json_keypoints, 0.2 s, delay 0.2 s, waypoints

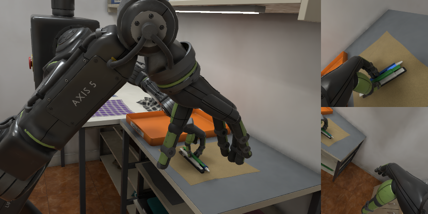R 157 -570 1119, 0 0 -100, 100 0 0, 96, tips 15 -12 123, 21 106 124, 4 106 125, -13 107 122, -28 104 102. L 472 -90 836, 0 0 -100, -100 0 0, 14, tips 14 -31 125, 24 -59 126, 6 -60 126, -10 -43 56, -22 -42 51. Base. Camera -67 -891 1318, 41 86 -30, 91 -41 7
{"right": {"points": [156.7, -570.5, 1239.2, 98.6, -570.3, 1119.2, 214.6, -570.3, 1119.2], "thumb": [14.9, -12.0, 123.1], "index": [21.1, 105.6, 124.2], "middle": [3.9, 106.3, 125.3], "ring": [-12.5, 106.7, 121.6], "little": [-28.2, 104.3, 102.2]}, "left": {"points": [471.9, -90.9, 955.6, 455.6, -90.3, 835.6, 489.2, -90.4, 835.7], "thumb": [14.4, -30.8, 124.9], "index": [24.1, -59.3, 125.7], "middle": [6.4, -59.6, 125.7], "ring": [-9.9, -43.1, 55.9], "little": [-21.8, -41.9, 51.1]}, "base": [0.0, 0.0, 0.000]}

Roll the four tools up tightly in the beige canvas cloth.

{"right": {"points": [156.2, -569.9, 1239.5, 98.2, -569.7, 1119.5, 214.2, -569.8, 1119.6]}, "left": {"points": [471.8, -90.7, 956.3, 447.0, -90.1, 836.2, 497.7, -90.3, 836.5], "thumb": [15.4, -23.8, 124.9], "index": [24.1, -69.3, 125.7], "middle": [6.4, -69.6, 125.7], "ring": [-9.8, -41.6, 62.5], "little": [-20.6, -39.5, 57.4]}, "base": [0.4, -0.3, 0.000]}
